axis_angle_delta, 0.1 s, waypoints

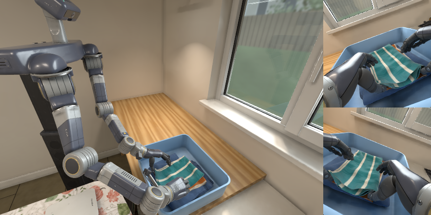R 535 -342 871, 5 42 -90, 89 39 23, 76, tips 15 1 124, 21 92 125, 4 93 125, -13 92 121, -28 94 107. L 485 -223 870, 34 -26 -90, -90 -38 -23, 76, tips 15 -1 124, 20 -92 125, 4 -92 126, -13 -93 122, -27 -90 109. Base. Camera 439 -789 1542, 7 88 -46, 100 -8 0

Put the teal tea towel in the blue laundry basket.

right rotation: -0.15 -0.13 0.98 0.9; gripper: 7.6; thumb: 0.0 -0.1 0.0; index: 0.0 0.0 0.0; middle: 0.0 0.0 0.0; ring: 0.0 0.0 0.0; little: 0.0 0.0 0.0
left position: 0.0 0.1 0.1; gripper: 7.6; thumb: 0.0 0.0 0.0; index: 0.0 0.0 0.0; middle: 0.0 0.0 0.0; ring: 0.0 0.0 0.0; little: -0.1 -0.4 -0.2
base: 0.0 0.1 0.0
